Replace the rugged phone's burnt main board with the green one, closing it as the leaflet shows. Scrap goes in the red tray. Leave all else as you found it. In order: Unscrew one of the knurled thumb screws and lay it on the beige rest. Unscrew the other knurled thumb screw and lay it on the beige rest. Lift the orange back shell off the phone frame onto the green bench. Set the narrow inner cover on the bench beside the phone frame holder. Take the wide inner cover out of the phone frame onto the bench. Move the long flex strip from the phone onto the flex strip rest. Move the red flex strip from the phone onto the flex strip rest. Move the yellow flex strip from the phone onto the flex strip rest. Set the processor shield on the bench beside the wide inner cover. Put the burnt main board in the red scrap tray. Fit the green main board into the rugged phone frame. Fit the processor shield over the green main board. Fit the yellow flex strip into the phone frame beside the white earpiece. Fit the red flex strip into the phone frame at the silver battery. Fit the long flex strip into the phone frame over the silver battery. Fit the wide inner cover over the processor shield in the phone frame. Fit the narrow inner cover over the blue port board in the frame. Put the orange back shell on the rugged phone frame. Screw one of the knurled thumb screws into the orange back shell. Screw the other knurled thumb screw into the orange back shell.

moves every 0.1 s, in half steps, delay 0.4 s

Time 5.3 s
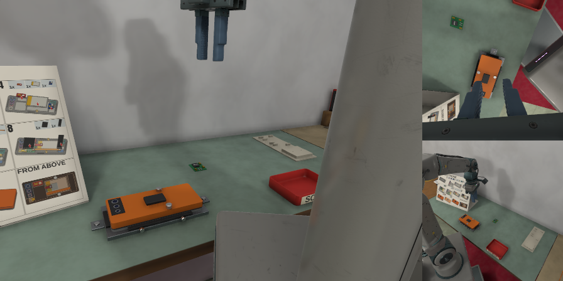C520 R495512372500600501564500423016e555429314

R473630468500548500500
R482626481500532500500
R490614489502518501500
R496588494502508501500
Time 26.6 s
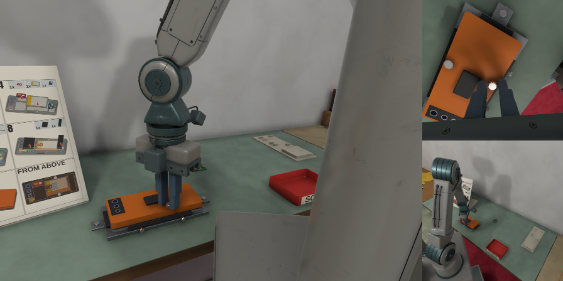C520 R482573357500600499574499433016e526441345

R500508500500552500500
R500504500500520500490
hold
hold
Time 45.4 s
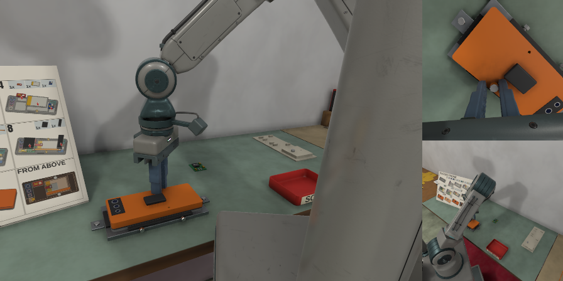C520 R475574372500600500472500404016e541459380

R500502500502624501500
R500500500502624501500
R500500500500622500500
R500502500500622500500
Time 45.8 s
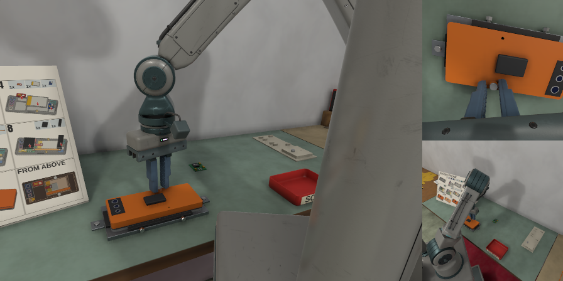C520 R475573372500600500413500451016e536453372

R500502500503622499500
R501502498503624499500
R500502500502624501500
R502502501500622500500
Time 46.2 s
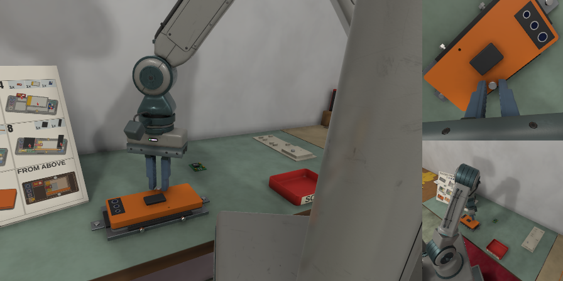C520 R475573372499600500407500537016e531449364

R500500500500622500500
R500502500502622501500
R500502500502622501500
R500502500500622500500
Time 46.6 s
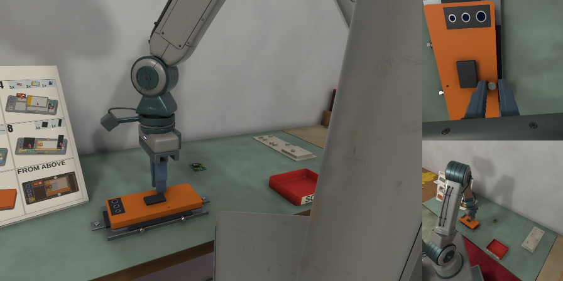C520 R475573372500600500472500596016e526446356

R500502500500622500500
R501502498501622498500
R501502498503624499500
R500502500502624501500
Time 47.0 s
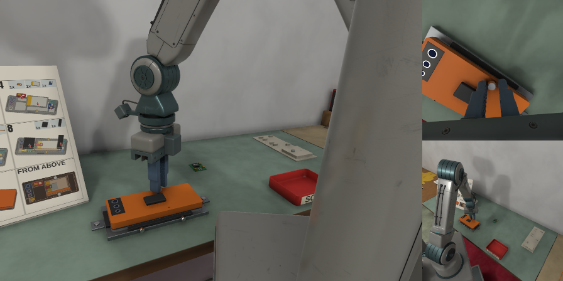C520 R475573372500600500557500582016e521445349

R500502500502622501500
R500500500502622501500
R501502498502622501500
R501502498500622500500
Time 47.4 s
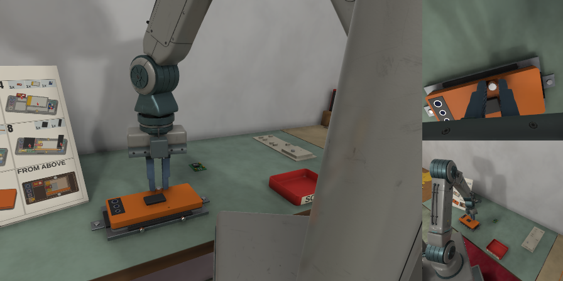C520 R475573372500600500600500506016e516444342

R500502500500622500500
R499502502502622501500
R500502500502622501500
R500500500502622501500
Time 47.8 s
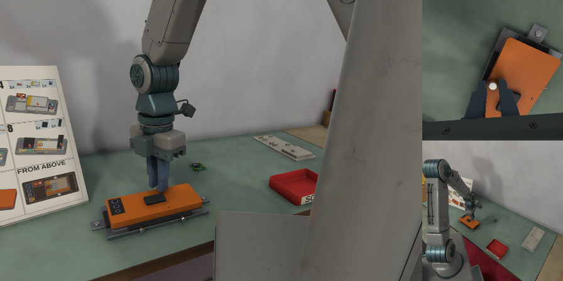C520 R475573371500600500567500426016e512445336

R500502500500620500500
R500502500500614500500
R500506500502600501500e473512462
R501510498502580501500e467518457
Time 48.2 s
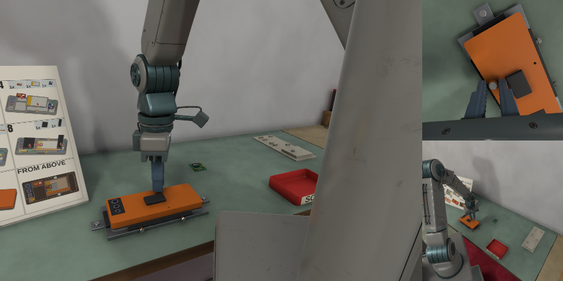C520 R475573372500600500484500401016e507446329

R498508499500546500500e477514468
R499504502500516500490
hold
hold
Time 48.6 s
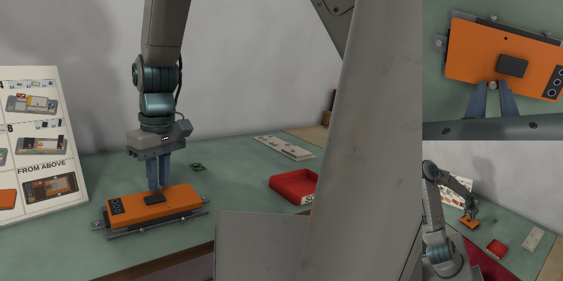C520 R475574371500600500422500437016e501449322

hold
hold
hold
R501504498500450500500
R501504498499400497500
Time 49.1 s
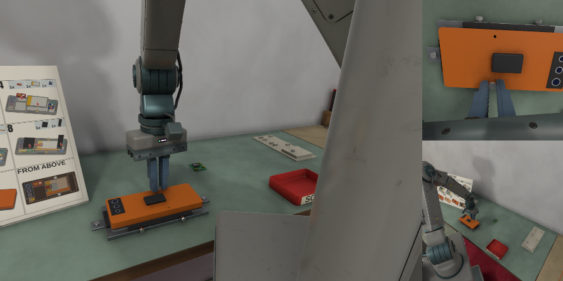C520 R475574372500600500418500443010e500450320

R501504498499378497500
R503504499498376499500
R503504499498376499500
R502504501498378499500
R502504501498378499500
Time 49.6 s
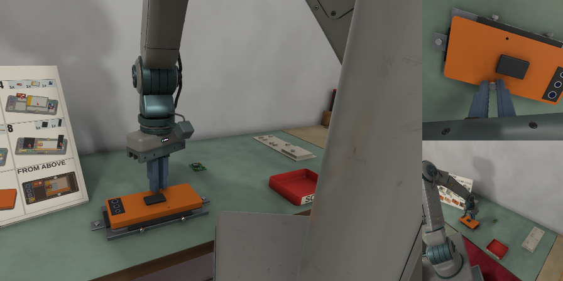C520 R475574372500600500451500413010e503448325

R504506502498376499500
R504506502498376499500
R503506503498378499500
R501506503498378499500
